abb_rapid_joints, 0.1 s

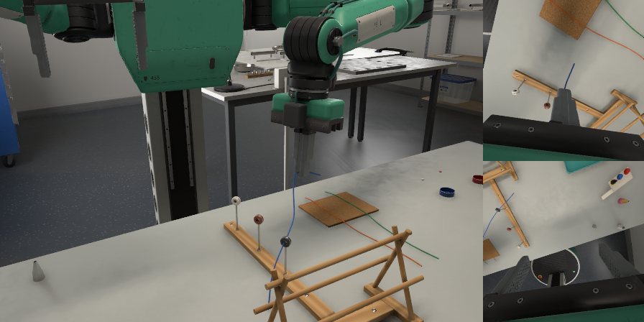R joints 108 38 -93 88 -76 99 -129, 634 -212 340, 0 0 -100, 0 -100 0, 110. L joints 92 30 -98 93 91 -77 3, 627 94 142, 5 -9 -100, 87 50 0, 0. Torso joints 630. Camera 1224 -208 414, -89 29 -36, 32 95 -3
T_ROB_R: MoveAbsJ [108.1,38.1,-93.0,87.9,-76.1,98.5,-129.5], vmax, fine, tool0;
T_ROB_R: g_MoveTo 110.0;
T_ROB_L: MoveAbsJ [91.9,29.6,-98.2,92.7,90.9,-76.8,2.7], vmax, fine, tool0;
T_ROB_L: g_MoveTo 0.0;
Set_torso [630.0];

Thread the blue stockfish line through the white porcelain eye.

T_ROB_R: MoveAbsJ [108.0,38.2,-93.1,88.0,-76.2,98.4,-129.5], vmax, fine, tool0;
T_ROB_L: MoveAbsJ [95.3,30.3,-96.4,96.8,94.2,-80.0,-1.7], vmax, fine, tool0;
Set_torso [631.5];
